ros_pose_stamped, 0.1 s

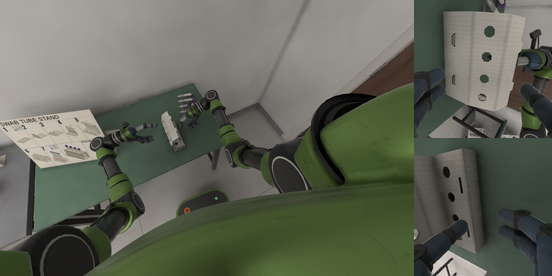R 571 -69 69, -5 54 -84, 8 -84 -54, 36, tips 0 -27 146, 12 26 147, -12 26 146. L 555 116 139, 8 -86 -50, 4 -50 86, 92, tips 0 55 146, 12 -54 147, -12 -54 147. Base. Camera 93 -22 831, 42 -16 -89, -36 -93 0
right_pose: {position: {x: 0.5714, y: -0.0687, z: 0.0695}, orientation: {x: -0.958, y: -0.044, z: 0.012, w: 0.284}}
right_gripper: {position: 0.0361}
right_thumb: {thumb_x: 0.0000, thumb_y: -0.0272, thumb_z: 0.1456}
right_index: {index_x: 0.0115, index_y: 0.0261, index_z: 0.1466}
right_middle: {middle_x: -0.0115, middle_y: 0.0259, middle_z: 0.1462}
left_pose: {position: {x: 0.5552, y: 0.1164, z: 0.1388}, orientation: {x: 0.866, y: 0.040, z: 0.025, w: 0.498}}
left_gripper: {position: 0.0917}
left_thumb: {thumb_x: 0.0000, thumb_y: 0.0547, thumb_z: 0.1456}
left_index: {index_x: 0.0115, index_y: -0.0539, index_z: 0.1469}
left_middle: {middle_x: -0.0115, middle_y: -0.0541, middle_z: 0.1467}
base: {forward: 0.0000, left: 0.0000, turn_left: 0.000}

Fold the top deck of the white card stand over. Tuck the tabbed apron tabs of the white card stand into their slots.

right_pose: {position: {x: 0.5718, y: -0.0704, z: 0.0813}, orientation: {x: -0.962, y: -0.043, z: 0.014, w: 0.270}}
right_gripper: {position: 0.0360}
right_thumb: {thumb_x: 0.0000, thumb_y: -0.0269, thumb_z: 0.1448}
right_index: {index_x: 0.0115, index_y: 0.0253, index_z: 0.1466}
right_middle: {middle_x: -0.0115, middle_y: 0.0263, middle_z: 0.1463}
left_pose: {position: {x: 0.5552, y: 0.1167, z: 0.1337}, orientation: {x: 0.867, y: 0.040, z: 0.024, w: 0.496}}
left_gripper: {position: 0.0891}
left_thumb: {thumb_x: 0.0000, thumb_y: 0.0509, thumb_z: 0.1456}
left_index: {index_x: 0.0115, index_y: -0.0500, index_z: 0.1468}
left_middle: {middle_x: -0.0115, middle_y: -0.0502, middle_z: 0.1467}
base: {forward: 0.0000, left: -0.0001, turn_left: 0.000}
